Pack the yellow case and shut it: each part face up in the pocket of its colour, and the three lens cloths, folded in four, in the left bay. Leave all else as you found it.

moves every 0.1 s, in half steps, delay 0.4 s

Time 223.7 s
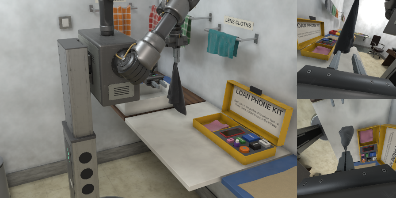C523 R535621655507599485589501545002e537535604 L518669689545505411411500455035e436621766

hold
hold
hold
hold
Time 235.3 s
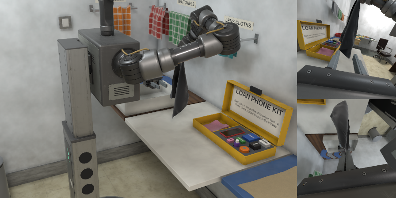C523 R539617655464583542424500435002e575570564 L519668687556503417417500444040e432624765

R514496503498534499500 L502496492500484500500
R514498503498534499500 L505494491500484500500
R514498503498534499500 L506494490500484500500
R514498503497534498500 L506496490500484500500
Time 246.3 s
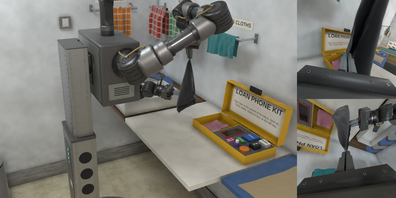C523 R552615658518587547406501534002e566551571 L551669665595498469469500405002e458659741

R510510462511482497500 L488480500515518527500
R510510462511482497500 L487480502515520527500
R509510464512484500500 L486480504514520528500
R509508464512482500500 L486480504514518528500
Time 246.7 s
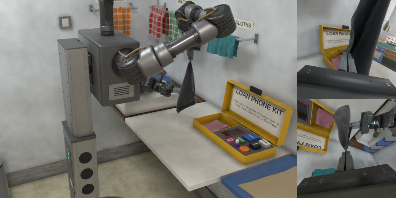C523 R553616654515585551404500529002e568553565 L550667665592509463463501407002e460652746

R510510462510482499500 L488480500516518529500
R508512461511482497500 L489482499517520528500
R507512463513482498500e500544427 L488482498517520528500
R509514464513482501500e495546424 L487484499517518528500
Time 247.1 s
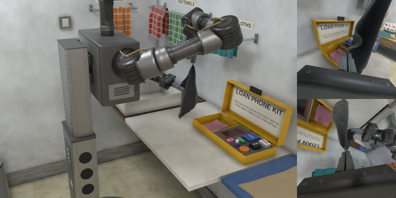C523 R555618647509580559401499517002e572561551 L547662666583530453451502413002e464631756

R509518464515482502500 L488484498520518525500
R508524461518482501500 L490484497523518524500e542394471
R509526459520482502500 L492484493524518523500e544398463
R512528458519482504500 L492486493524518523500e543408456
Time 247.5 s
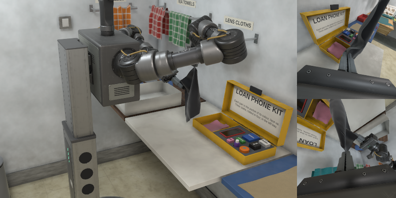C523 R557621639503575566400500504002e573571536 L545659665569550448440501420002e471607758

R511528460519480504500 L492486491522516522500e540422454
R509528464519480504500 L491488492522516522500e536426452
R507528463520482502500 L492490493522518522500
R507530463520482502500 L492490493524518523500
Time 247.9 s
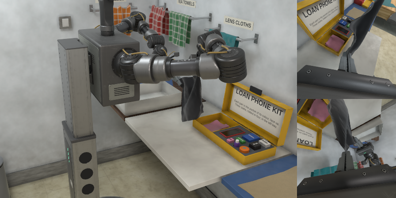C523 R559625631493566575400499491002e571583520 L543656665553568450430502429002e478586753

R507532463519482504500 L492490489525516521500
R507534463519482506500 L493488487526516519500
R504538464521482507500 L492490486527514517500
R503540465523482508500 L493492484527514517500
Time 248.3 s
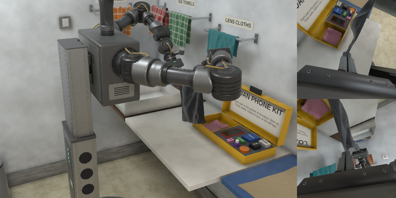C523 R561631623481555581402500478002e565594506 L541653663536582456422501438002e486571744

R503544467523484508500 L494494483529514518500
R503542470522484510500 L494494483529514518500
R503534474518488508500 L494496485523510513500
R502524480513490505500 L495496488516508509500
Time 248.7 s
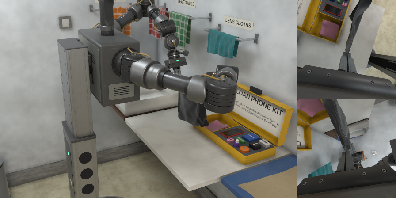C523 R562639616469542585406500466002e559602498 L540651661520593469416501446002e493560731

R499512490
R497502501502498501500
L498500503500500500500
hold
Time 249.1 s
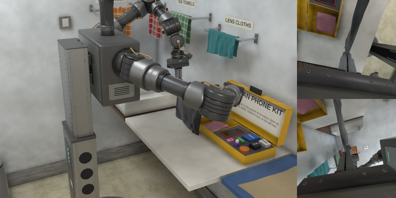C523 R563646610458528587410500457002e556608495 L539650657508599485412500453002e500553715

hold
L501500498
hold
hold
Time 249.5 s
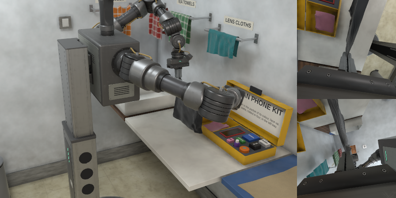C523 R562647609457526586411500455002e556609495 L538650657506599487411500454002e501552711

R500500500
hold
hold
hold
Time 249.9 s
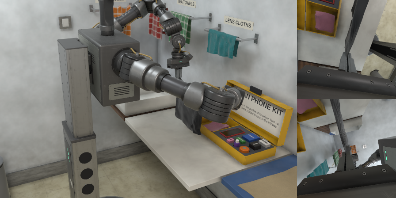C523 R563647609457526586411500455002e556609495 L538650657506599487411500454002e501552711

hold
hold
hold
R500510500 L501512503
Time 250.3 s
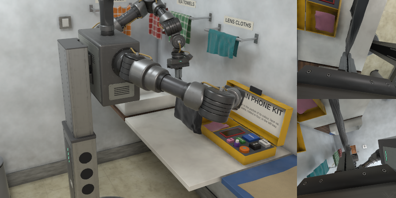C523 R563647609457526586411500455002e556609495 L538650657506599487411500454002e501552711

R502524501502500501500 L503526504502500501500
R505538503505500503500 L503544506503500502500
R506548501505500503500 L503554506503500502500e521528487
R501550498505500503500 L498556503503500502500
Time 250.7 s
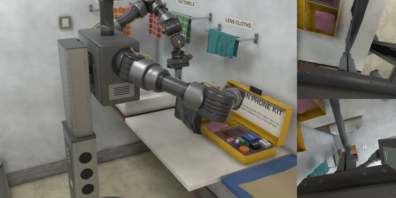C523 R563647609457526586411500455002e556609495 L538650657506599487411500454002e501552711

R492548493503500504500 L489552499
R477542487500500504500 L475544491501500503500
R464536482498500503500 L463536484499500506500
R457534478495500504500 L456534480499502506500
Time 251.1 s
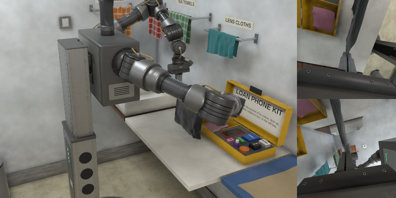C523 R564655609456523587411500455002e557613497 L539660658505599489411499454002e505556710

R458536476494500503500 L459536479498502503500
R462538478495500502500e492498491 L461538480498500503500
R462540481493498501500e492500491 L461540483500500504500
R464540482493498501500e492506493 L461540483500500504500
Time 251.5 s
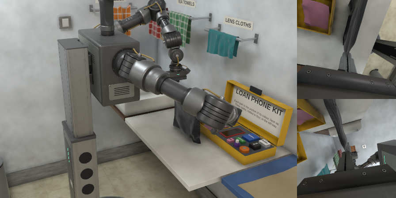C523 R558664607456521587411497455002e556617496 L534668656502599489411497454002e508563709

R462540481493498501500e492506493 L461540483500500504500
R462540478493500501500 L462540481500500504500
R462540478493500501500 L461540480500500504500
R462542478493500501500 L461540480498500503500
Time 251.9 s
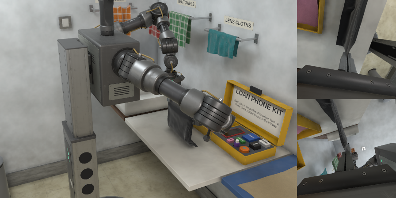C523 R550672603455524586411494455002e553617494 L526676652500599489411494455002e511569707

R464538482493498501500 L463538484498500503500
R471532486 L470532488
R481522489496500500500 L477522492501502503500
R491512492 L489510496
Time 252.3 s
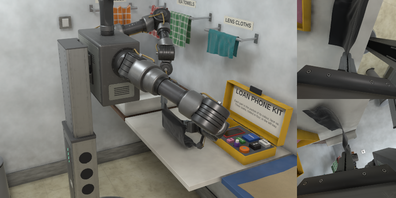C523 R543680599455528585411492455002e551618492 L518685648497599488411492454002e515576704

R496504495
hold
hold
hold
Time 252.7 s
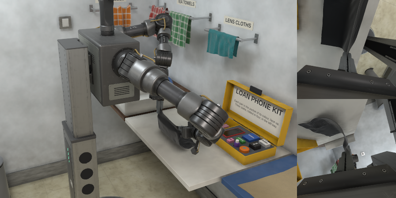C523 R537686596455531584411490456002e550620491 L513691645495599487411490455002e517582702

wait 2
R509506505494498499500 L509506505498500503500
R519512511488498498500 L516512512497500505500
R531520518482498499500 L527520517496500507500
R538526522478498499500 L534524521495500509500e497516514
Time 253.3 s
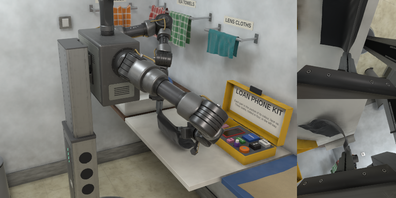C523 R537686596455531584411490456002e550620491 L512691645495599487411490455002e517583702

R540530523475496495500 L537526521496500511500e497522517
R539532520473496494500 L537528521496500511500e498528515
R534536517472496496500 L531532518494500510500e501528507
R530540517472494496500 L529536518494500510500e502530501
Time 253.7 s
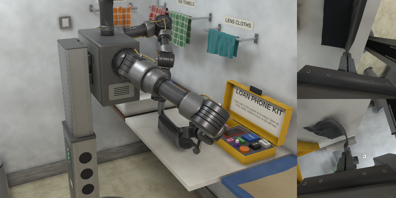C523 R540689598454537581411488456002e552621494 L515693647492599486412486455002e517585705

R528542516473494494500 L527538517494500510500e501538503
R526544515472494493500e537498560 L523540515496500511500e502550505
R524544514472494493500 L522540514496500511500e500556504
R523542513473494494500 L518538513494500510500e499550502
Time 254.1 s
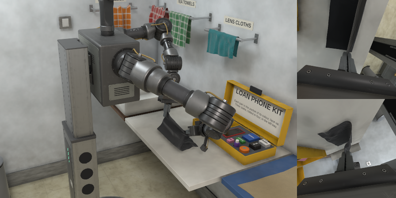C523 R548695602453551572412482456002e560621503 L523699650485597482413478456002e516590707

R517544510472494493500 L515538511495500509500e500544496
R517540507473494491500 L513534510498500508500e499542493
R511534504479494493500 L509530508498500508500e500538491
R508524502484496496500 L508522507e497528496
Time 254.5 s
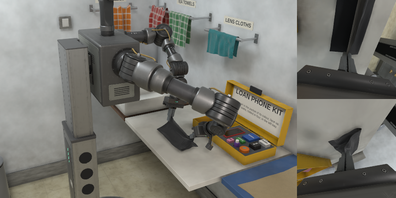C523 R553704606453565560413477456002e567622515 L528706653477595479415470457002e517599708

R504514500 Le498514499
hold
hold
hold
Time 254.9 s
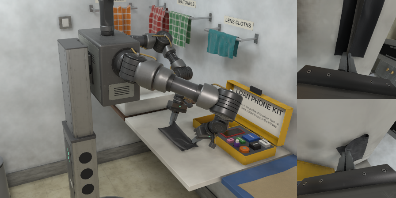C523 R557712608454576546414474457002e572622527 L531713655472593475417464458002e517608707

R499502497498498499520 L499500502499500502520
hold
hold
hold
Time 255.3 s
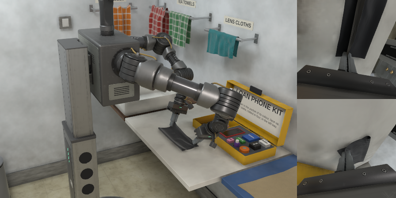C523 R557714608454578543414473457002e573622529 L531715655471593475417463458002e516610707

hold
hold
hold
hold
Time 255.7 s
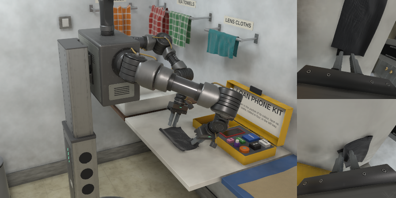C523 R558714608454578542414473456022e573622530 L531715656471592475418462458022e516610707

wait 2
R504494500 L505494503
R515484502 L517484510
R524468502500500496500 L530468517501500498500
R530452501498498487500 L537450523503500495500
R522448501495492481500 L532444525504500493500
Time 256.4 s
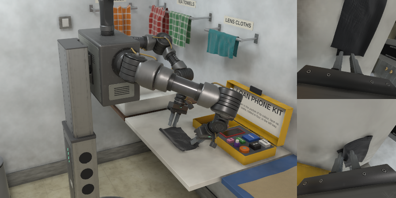C523 R557714608454578542414473456022e573622530 L531715656471592475418462458022e516610707

R507452504493482480500 L519446524500500491500
R492462509494474483500 L506454526500498488500
R485470514493470484500 L499456530498498487500
R481474517493468484500 L496460528496498486500
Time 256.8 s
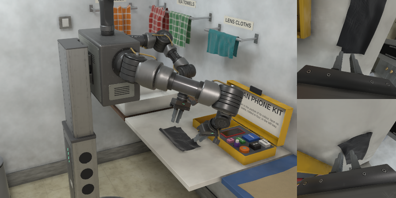C523 R562708608457580542413476456022e574618529 L537709659472593476417464457022e517605707

R480474516494468483500 L495460525496498486500
R480472514495468484500 L493458524498498487500
R480472514495468484500e513462551 L492458526497498489500
R481472517493468484500 L492458526496498486500
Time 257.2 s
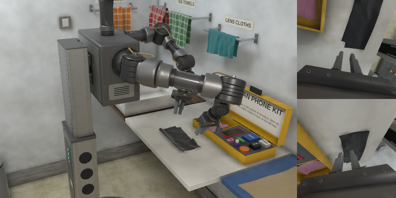C523 R562700609462587531419485444022e576611533 L539698664480595476415471457022e514596715

R480474516493468484500 L494460527496498486500
R479474518495468484500 L493460528498498487500
R480478516495466484500 L493460528497498489500
R480484514496466486500 L491462527495498488500
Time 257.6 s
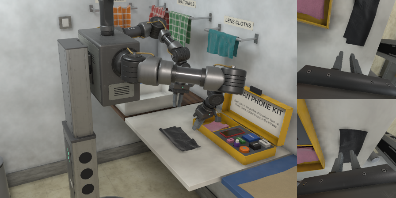C523 R558694613467592520432491427022e579604543 L538690669489596473413478456022e508589725

R483490514500466488500 L491466532494500490500
R483496514501466489500 L488470537493500492500
R483498514501464489500 L488472537493500492500
R480500514500464491500 L488472537493498492500
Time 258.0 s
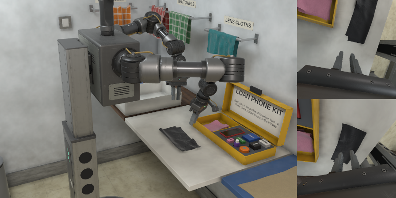C523 R554689616474596509450495414022e580597554 L536682675498596471412485455022e500583733

R480500514502466492500 L487472536493498492500
R481500513503466490500 L487472536493500492500e452486533
R481500513503464490500 L488470537493500492500
R482500515501464489500e493486544 L489472535495500493500
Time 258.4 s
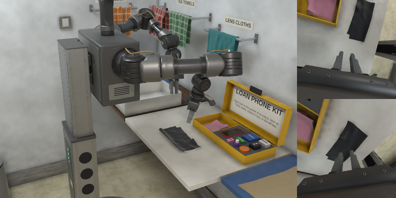C523 R550688619481598504473498404022e580595563 L534675682505594467411489455022e491580743

R482500515500464491500e490488547 L488472537495500493500
R482498515503464490500e492488539 L487472539493500492500
R480498514503466490500 L486472538493498492500
R480498514503466490500 L487470536494498490500
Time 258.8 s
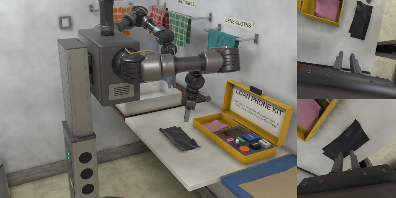C523 R546688622487599501497501400022e579593571 L532669689511592463411493455022e480578750

R480502514500464491500 L488472534494500490500
R486500513500468491500 L491472532493500492500
R490500510501476494500 L492480526496500495500
R493500505502486497500 L496488516497500496500
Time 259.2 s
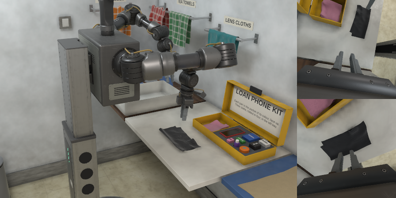C523 R543687625493600500522502403022e577591579 L530663697517590459411496455022e469576757

hold
hold
R500500500500500500500
hold
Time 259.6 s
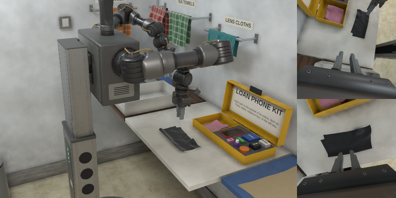C523 R540688627499600500543500410022e575590586 L527658704522587455411499455022e459576761

R501502503500500500478
R503508511
R504518521
R505530535
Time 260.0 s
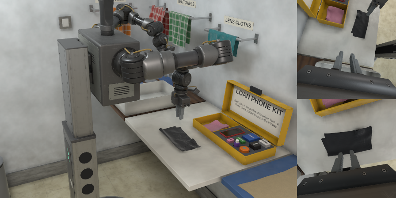C523 R539688627500600501545501411022e575590587 L527658704523586455411500455022e458576761

R508540546
R509544549
R509542549
R509542549
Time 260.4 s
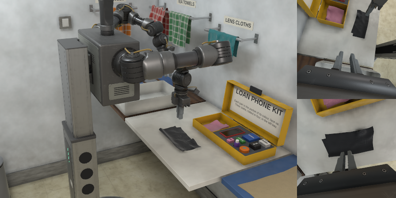C523 R540690630500600500545501411002e574592589 L527658704523586455411500455022e458576761

R509542549
R510544547
R509548544e478530538
R508552534
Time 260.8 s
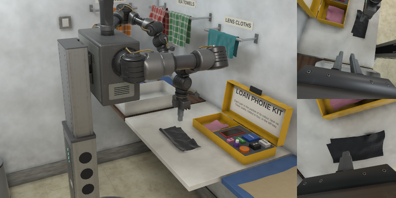C523 R541698639500600500545500411000e572599596 L527658704523586455411500455022e458576761

R507556525
R505548512
R503536504
R500516500
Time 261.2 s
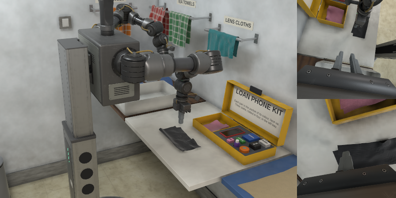C523 R543707649500600500545500411000e568606603 L527658704523586455411500455022e458576761

hold
hold
hold
hold
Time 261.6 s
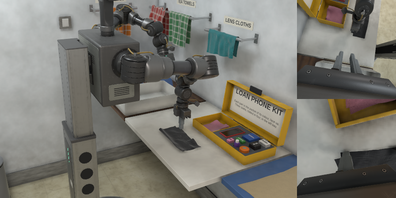C523 R545717652500600500545500411000e565613606 L527658704523586455411500455022e457577761

R499502502
R497502505
R494502510
R492502514
R492502514
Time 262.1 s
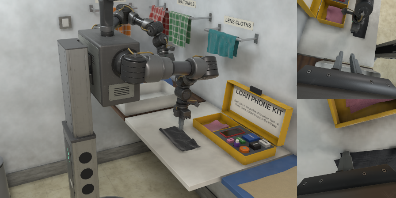C523 R544718652500600500545500411000e565613606 L527658704523586455411500455022e457577761

R490502513
R490502513
R492502514
R494502510
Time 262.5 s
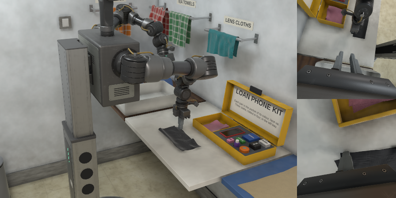C523 R544718654500600500545500411000e564614608 L527658704523586455411500455022e457577761

R496502507
hold
hold
L500500500
